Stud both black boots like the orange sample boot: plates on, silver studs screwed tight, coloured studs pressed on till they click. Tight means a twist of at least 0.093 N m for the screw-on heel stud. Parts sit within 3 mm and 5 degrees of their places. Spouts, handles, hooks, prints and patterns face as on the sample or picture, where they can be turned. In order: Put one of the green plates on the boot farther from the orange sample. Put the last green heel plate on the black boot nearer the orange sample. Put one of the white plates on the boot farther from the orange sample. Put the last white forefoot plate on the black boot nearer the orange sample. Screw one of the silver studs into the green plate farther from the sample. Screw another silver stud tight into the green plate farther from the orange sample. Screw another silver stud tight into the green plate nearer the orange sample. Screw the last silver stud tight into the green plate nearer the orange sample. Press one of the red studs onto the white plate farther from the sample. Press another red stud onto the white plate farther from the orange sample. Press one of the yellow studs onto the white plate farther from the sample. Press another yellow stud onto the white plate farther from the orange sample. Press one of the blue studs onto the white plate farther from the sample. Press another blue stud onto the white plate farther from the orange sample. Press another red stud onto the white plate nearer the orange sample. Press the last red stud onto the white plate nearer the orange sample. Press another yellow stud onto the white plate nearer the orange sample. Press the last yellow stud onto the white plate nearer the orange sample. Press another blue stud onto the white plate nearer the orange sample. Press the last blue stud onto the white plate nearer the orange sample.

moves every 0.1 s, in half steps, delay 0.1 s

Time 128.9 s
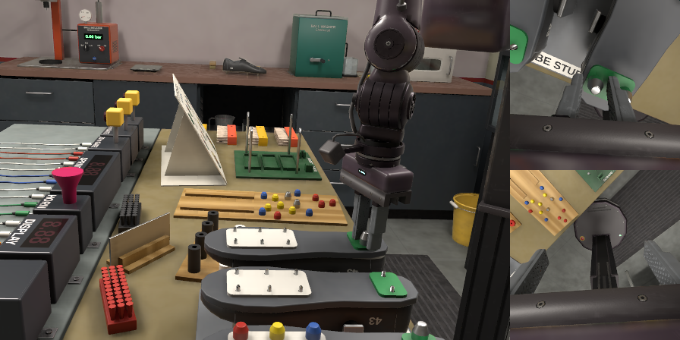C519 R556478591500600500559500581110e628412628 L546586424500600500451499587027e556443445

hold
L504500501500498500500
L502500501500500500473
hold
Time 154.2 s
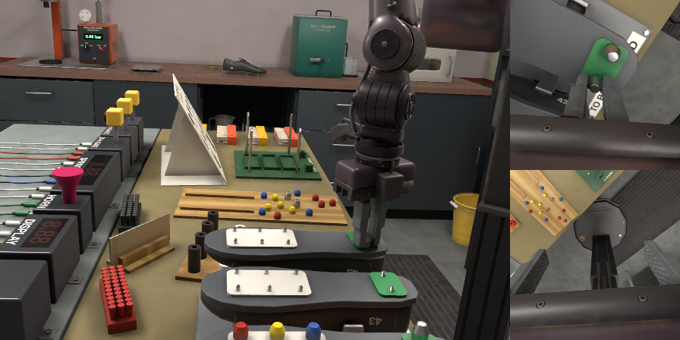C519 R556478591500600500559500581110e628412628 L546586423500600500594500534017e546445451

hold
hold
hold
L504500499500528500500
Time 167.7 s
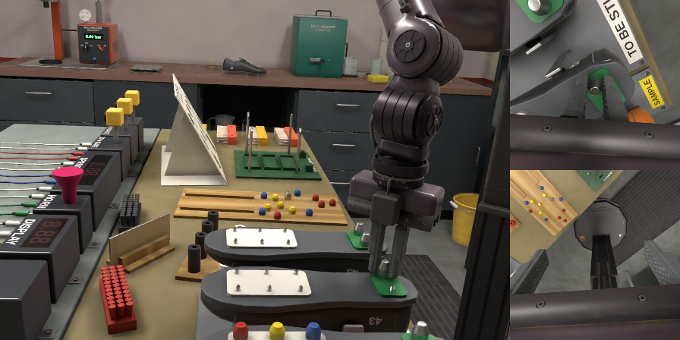C519 R557478591500600500559500581110e628412628 L548586401500600500578500437017e539461451

L504508499499610502500e490516506
L504508499500610500500e493514504
L504508499500610500500
L504508499498608499500
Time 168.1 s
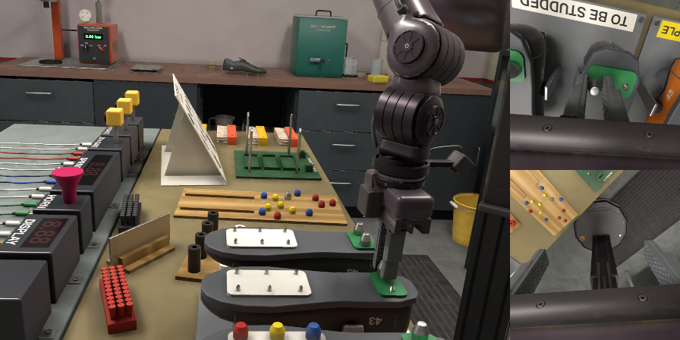C519 R557478591500600500559500581110e628412628 L548586401500600500505500400017e537463452

L502508499498610499500
L502508499500610500500e501504498
L502508499500610500500e503500497
L502508499500610500500e503502497
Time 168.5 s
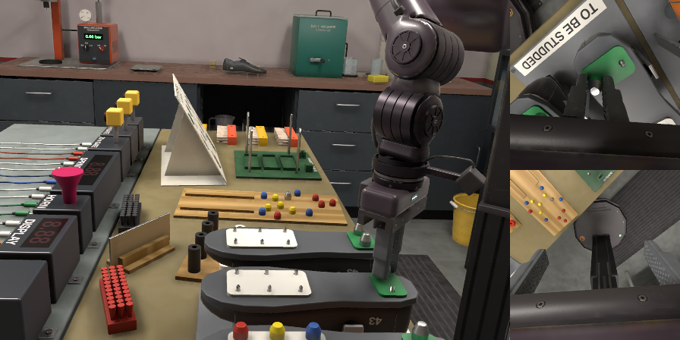C519 R557478591500600500559500581110e628412628 L548586400500600500429500429017e536464453

L502508501500608500500e500502500
L502508501500610500500e503502497
L502508501500606500500
L504508501500588500500
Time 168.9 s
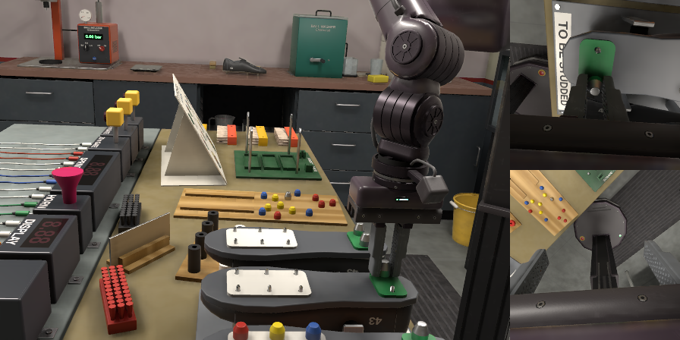C519 R557478591500600500559500581110e628412628 L548586400500600500400500505017e536464453

L504508501500566500511
L504508501500536500500
L504508501500512500500
hold
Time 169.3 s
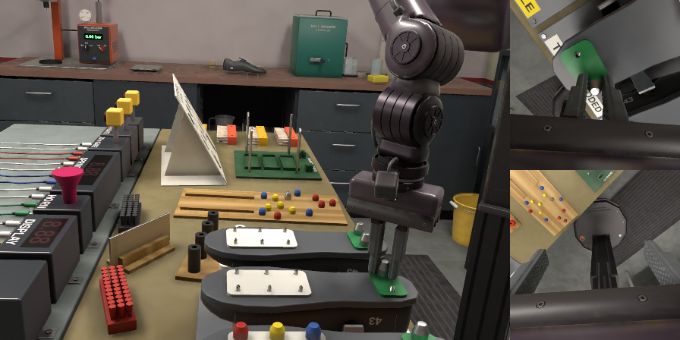C519 R557478591500600500559500581110e628412628 L547586400500600500414500552017e536465453

hold
hold
L503498503500492500500
L505498503500454500500
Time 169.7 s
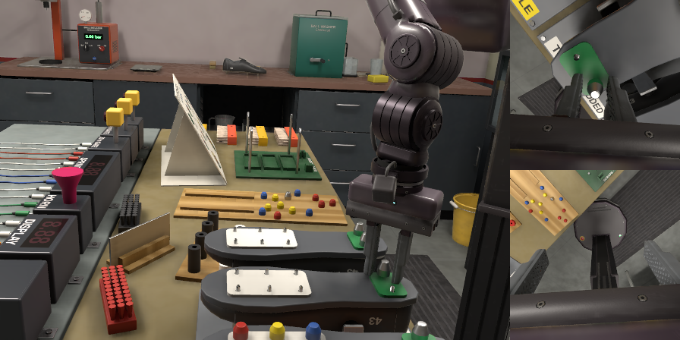C519 R556477591500600500559500581110e628412628 L547587400500600500415500552028e536465453

L506500502500414500500
L504502501500396500500
L504502499500392500500
L504500501499392502500
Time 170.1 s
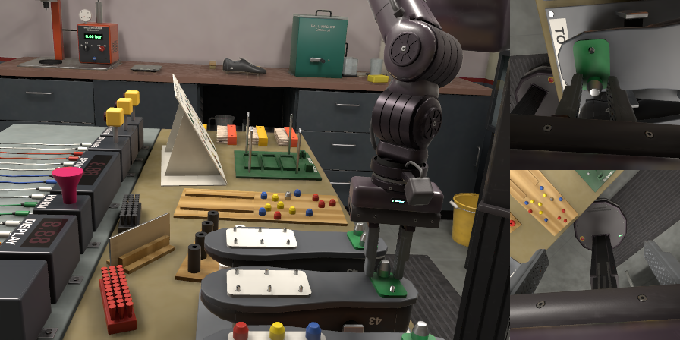C519 R557478591500600500559500581110e628412628 L547587400500600500400500500028e537464452

L506500502499392502500
L506500502500392500500
L504500501502392501500
L504500501500392500500
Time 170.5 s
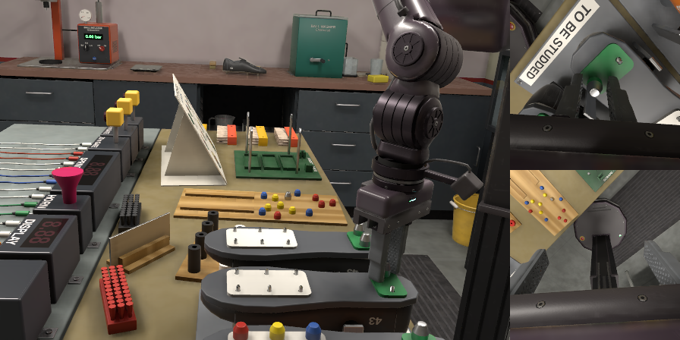C519 R557478591500600500559500581110e628412628 L548587400500600500433500425028e538461451

L504500501500392500500
L504500501499392502500
L504502501499392502500
L504502501500392500500
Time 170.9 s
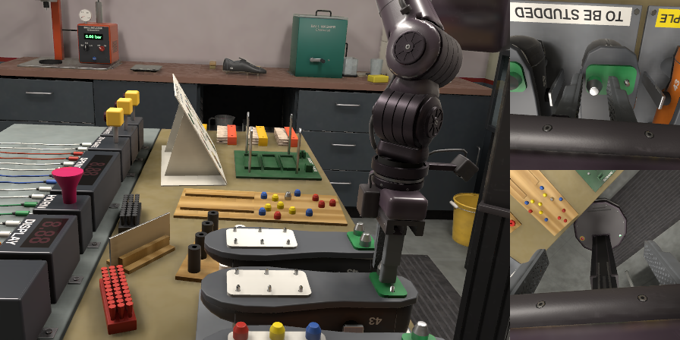C519 R556478591500600500559500581110e628412628 L548586400500600500511500401028e540459450

L504500499500394500500
L504500501500392500500
L504500501500392500500
L504500501500392500500
